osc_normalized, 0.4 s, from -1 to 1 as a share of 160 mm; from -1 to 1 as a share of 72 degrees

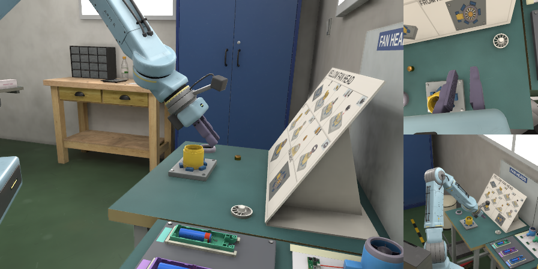R 595 -8 117, 57 -31 -76, -48 -88 -1, 22. Base. Camera 378 -584 298, 31 91 -27, 95 -31 3

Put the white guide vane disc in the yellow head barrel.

[0.090, -0.504, -0.197, -0.008, -0.006, -0.026, 0.38, 0.000, 0.000, 0.000]
